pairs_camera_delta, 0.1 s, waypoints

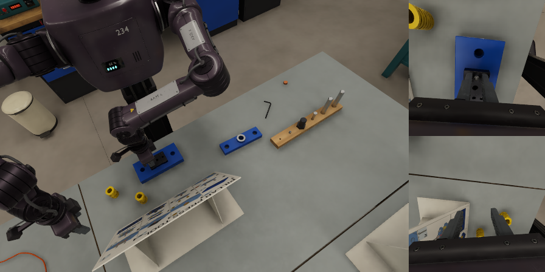R -372 260 690, 9 52 85, -67 -59 44, 52. L -213 100 909, 9 52 85, -52 -70 49, 17. Base. Camera 856, -9 -52 -85

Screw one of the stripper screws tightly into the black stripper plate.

R: position x=+0 y=+0 z=+0 rotation rx=-0.1 ry=-0.3 rz=-0.4 | L: position x=+0 y=+0 z=-1 rotation rx=-2.6 ry=-14.5 rz=-23.3 grip=-17 | base forward=+0 left=+0 turn_left=+0.0
